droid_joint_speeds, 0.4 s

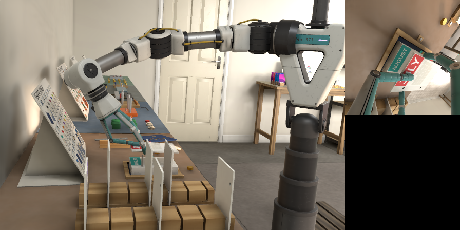R joints 84 54 -108 49 -58 96 35, 513 -403 871, -38 38 -84, -60 59 54, 88, tips 0 23 184, 57 30 202, -57 30 202. Torso joints 369. Base. Camera 1400 330 1222, -82 -54 -19, -56 82 6

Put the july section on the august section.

[-0.03, 0.00, 0.00, 0.01, -0.02, -0.05, 0.01, 0.58, 0.000, 0.000, 0.000, 0.000, 0.000, 0.000, 0.000, 0.000, 0.000, 0.000, 0.000, 0.000, 0.000]
